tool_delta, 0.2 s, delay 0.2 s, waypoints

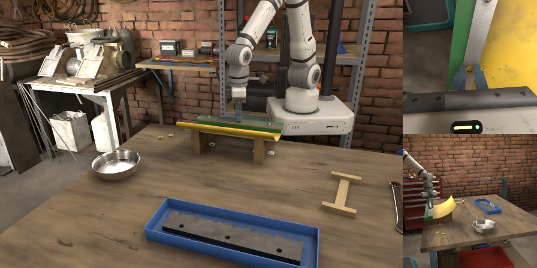R 117 430 1046, 0 100 0, -7 0 -100, 16. Base. Camera 529, -2 43 90, 100 4 0

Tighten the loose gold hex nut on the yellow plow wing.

R499501500500499606492 B500500500
